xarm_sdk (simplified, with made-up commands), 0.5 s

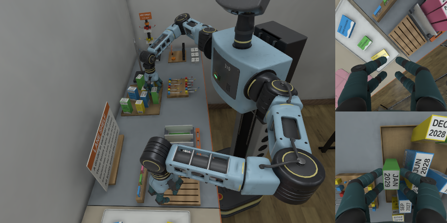R 359 -384 904, 0 0 -100, 93 -38 0, 31, tips 19 -23 130, 19 24 131, -19 24 131, -19 -23 131. L 479 307 1017, 0 0 -100, -92 -40 0, 17, tips 19 16 131, 19 -16 131, -19 -17 131, -19 16 131. Base. Camera 490 596 1656, -14 -70 -70, -95 30 -12
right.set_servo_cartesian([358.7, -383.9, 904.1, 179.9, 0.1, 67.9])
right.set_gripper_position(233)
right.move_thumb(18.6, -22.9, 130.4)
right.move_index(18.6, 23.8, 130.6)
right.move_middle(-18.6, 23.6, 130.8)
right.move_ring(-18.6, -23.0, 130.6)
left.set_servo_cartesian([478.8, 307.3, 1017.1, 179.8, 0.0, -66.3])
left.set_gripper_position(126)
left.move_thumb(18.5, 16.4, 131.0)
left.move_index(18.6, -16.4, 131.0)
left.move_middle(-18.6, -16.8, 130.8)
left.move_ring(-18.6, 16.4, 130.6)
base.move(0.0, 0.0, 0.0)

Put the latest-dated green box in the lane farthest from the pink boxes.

right.set_servo_cartesian([359.5, -325.9, 934.0, 179.9, 0.0, 67.8])
right.set_gripper_position(119)
right.move_thumb(18.6, -17.6, 129.1)
right.move_index(18.6, 14.6, 128.0)
right.move_middle(-18.6, 13.2, 128.0)
right.move_ring(-18.6, -13.3, 127.9)
left.set_servo_cartesian([478.9, 307.0, 1017.3, 179.8, 0.1, -66.3])
left.set_gripper_position(129)
left.move_thumb(18.5, 16.1, 130.5)
left.move_index(18.6, -16.7, 131.1)
left.move_middle(-18.6, -16.1, 130.7)
left.move_ring(-18.6, 15.8, 130.5)
base.move(0.1, 0.1, 0.0)
